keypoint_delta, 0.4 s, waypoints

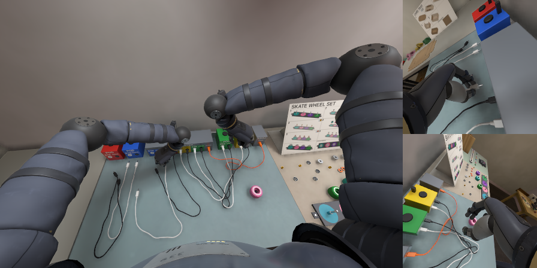R 151 448 334, 1 100 6, 99 0 -11, 25, tips 15 27 125, 24 67 125, 6 67 125, -10 41 66, -22 40 59. L -187 630 346, -2 100 3, 93 0 36, 6, tips 15 -38 124, 24 -58 126, 6 -59 125, -10 -43 56, -22 -42 51. Base. Head -7 50. Camera 680, 0 77 64, 100 0 0

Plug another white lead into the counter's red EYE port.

R500500500495500500504500499t500500500i500501500r500500500l500500500 L497502530494501494505501500t502486496i498508497m500507498r500500500l501501501 B500500500
